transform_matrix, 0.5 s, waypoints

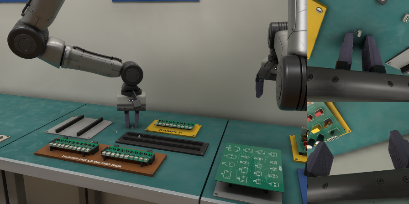R 215 -239 953, 13 -4 -99, 26 97 0, 94. L 202 219 816, 0 0 -100, -36 93 0, 19. Base. Camera -724 -172 1186, 91 31 -28, 32 -95 0
right matrix: -0.957 0.261 0.126 0.215 0.258 0.965 -0.037 -0.239 -0.131 -0.003 -0.991 0.953; gripper: 0.094
left matrix: -0.933 -0.359 0.003 0.202 -0.359 0.933 0.000 0.219 -0.003 -0.001 -1.000 0.816; gripper: 0.019
base: 0.000 0.000 0.000

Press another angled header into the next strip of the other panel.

right matrix: -0.958 0.259 0.127 0.215 0.257 0.966 -0.035 -0.239 -0.131 -0.001 -0.991 0.953
left matrix: -0.881 -0.472 0.030 0.200 -0.472 0.882 0.016 0.219 -0.034 0.000 -0.999 0.838; gripper: 0.016
